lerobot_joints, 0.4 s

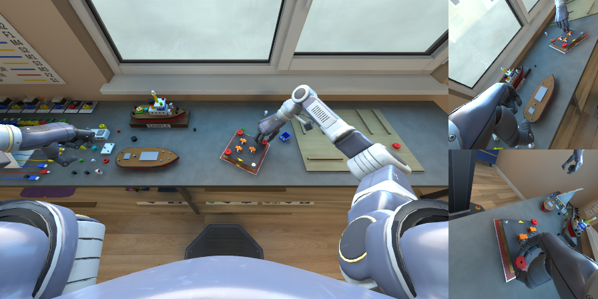R joints 38 64 -77 56 98 -87 -93, 518 -186 52, 0 -1 -100, -29 96 -1, 24, tips 14 28 124, 24 67 125, 6 67 125, -10 40 64, -21 39 58. L joints 102 64 -59 106 92 -94 -31, 344 420 232, 0 -1 -100, -88 48 0, 21, tips 17 -22 107, 17 -72 108, 6 -43 74, -10 -40 66, -21 -39 60. Torso joints 565. Base. Head 0 57. Camera 103 1 632, 54 0 -84, 0 -100 0
{"right_j1.pos": 37.9, "right_j2.pos": 64.4, "right_j3.pos": -76.6, "right_j4.pos": 56.4, "right_j5.pos": 98.2, "right_j6.pos": -87.4, "right_j7.pos": -92.9, "right_grip.pos": 25, "right_thumb_x.pos": 14.4, "right_thumb_y.pos": 28.3, "right_thumb_z.pos": 123.6, "right_index_x.pos": 23.9, "right_index_y.pos": 66.9, "right_index_z.pos": 125.1, "right_middle_x.pos": 6.3, "right_middle_y.pos": 67.2, "right_middle_z.pos": 124.8, "right_ring_x.pos": -9.8, "right_ring_y.pos": 40.1, "right_ring_z.pos": 64.0, "right_little_x.pos": -21.1, "right_little_y.pos": 38.7, "right_little_z.pos": 57.9, "left_j1.pos": 102.3, "left_j2.pos": 63.8, "left_j3.pos": -59.0, "left_j4.pos": 106.2, "left_j5.pos": 91.6, "left_j6.pos": -93.8, "left_j7.pos": -31.1, "left_grip.pos": 21, "left_thumb_x.pos": 17.0, "left_thumb_y.pos": -22.2, "left_thumb_z.pos": 106.6, "left_index_x.pos": 16.7, "left_index_y.pos": -72.0, "left_index_z.pos": 107.5, "left_middle_x.pos": 6.1, "left_middle_y.pos": -43.4, "left_middle_z.pos": 74.2, "left_ring_x.pos": -9.7, "left_ring_y.pos": -40.2, "left_ring_z.pos": 66.3, "left_little_x.pos": -21.4, "left_little_y.pos": -39.1, "left_little_z.pos": 59.7, "t1.pos": 565.1, "forward.pos": 0.0, "left.pos": 0.0, "turn_left.pos": 0.0, "pan.pos": 0.0, "tilt.pos": 57.3}

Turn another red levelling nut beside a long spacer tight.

{"right_j1.pos": 56.4, "right_j2.pos": 54.4, "right_j3.pos": -80.8, "right_j4.pos": 84.0, "right_j5.pos": 75.1, "right_j6.pos": -63.2, "right_j7.pos": -37.7, "right_grip.pos": 8, "right_thumb_x.pos": 16.2, "right_thumb_y.pos": 37.6, "right_thumb_z.pos": 121.6, "right_index_x.pos": 22.6, "right_index_y.pos": 60.9, "right_index_z.pos": 124.2, "right_middle_x.pos": 6.3, "right_middle_y.pos": 61.3, "right_middle_z.pos": 122.9, "right_ring_x.pos": -9.7, "right_ring_y.pos": 40.0, "right_ring_z.pos": 59.5, "right_little_x.pos": -20.1, "right_little_y.pos": 39.7, "right_little_z.pos": 54.9, "left_j1.pos": 102.2, "left_j2.pos": 63.8, "left_j3.pos": -59.0, "left_j4.pos": 106.2, "left_j5.pos": 91.5, "left_j6.pos": -93.8, "left_j7.pos": -31.0, "left_grip.pos": 22, "left_thumb_x.pos": 17.3, "left_thumb_y.pos": -22.5, "left_thumb_z.pos": 106.7, "left_index_x.pos": 16.7, "left_index_y.pos": -72.1, "left_index_z.pos": 107.6, "left_middle_x.pos": 6.1, "left_middle_y.pos": -43.2, "left_middle_z.pos": 74.7, "left_ring_x.pos": -9.8, "left_ring_y.pos": -40.5, "left_ring_z.pos": 66.7, "left_little_x.pos": -21.1, "left_little_y.pos": -38.4, "left_little_z.pos": 58.9, "t1.pos": 564.9, "forward.pos": 0.0, "left.pos": 0.0, "turn_left.pos": 0.0, "pan.pos": 0.0, "tilt.pos": 57.3}
